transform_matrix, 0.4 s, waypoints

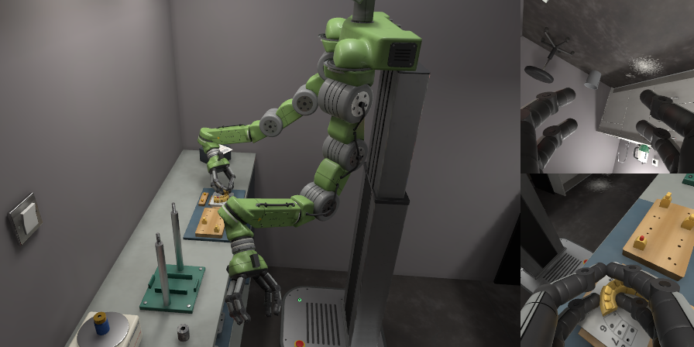R 482 -128 850, -42 66 -63, 84 54 0, 0, tips 18 -7 146, 18 6 146, -18 15 147, -18 -15 147. L 285 611 956, -30 70 -64, -78 -57 -26, 66, tips 18 41 147, 18 -41 147, -18 -41 147, -18 41 147. Base. Camera 228 1288 1711, 7 -87 -48, -100 -9 1
right matrix: -0.341 0.843 -0.417 0.482 0.529 0.539 0.656 -0.128 0.777 0.003 -0.629 0.850; gripper: 0.000; thumb: 0.018 -0.007 0.146; index: 0.018 0.006 0.146; middle: -0.018 0.015 0.147; ring: -0.018 -0.015 0.147
left matrix: 0.550 -0.781 -0.296 0.285 -0.426 -0.567 0.705 0.611 -0.718 -0.262 -0.645 0.956; gripper: 0.066; thumb: 0.018 0.041 0.147; index: 0.018 -0.041 0.147; middle: -0.018 -0.041 0.147; ring: -0.018 0.041 0.147
base: 0.000 0.000 0.000

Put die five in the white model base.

right matrix: -0.344 0.840 -0.419 0.481 0.525 0.542 0.656 -0.127 0.778 0.006 -0.628 0.846; thumb: 0.018 -0.005 0.145; index: 0.018 0.003 0.145; middle: -0.018 0.009 0.145; ring: -0.018 -0.008 0.145
left matrix: 0.551 -0.781 -0.296 0.285 -0.426 -0.567 0.705 0.610 -0.718 -0.262 -0.645 0.957
